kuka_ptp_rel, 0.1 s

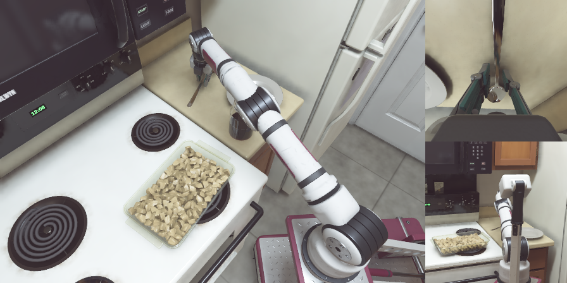R joints 55 68 -26 30 18 69 -131, 641 -708 948, -1 -28 -96, 91 -41 12, 25. Torso joints 376. Camera 649 207 1780, -3 -58 -81, -100 5 0

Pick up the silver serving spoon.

PTP_REL {A1 0.01, A2 0.11, A3 0.04, A4 0.10, A5 -0.01, A6 -0.21, A7 -0.01}
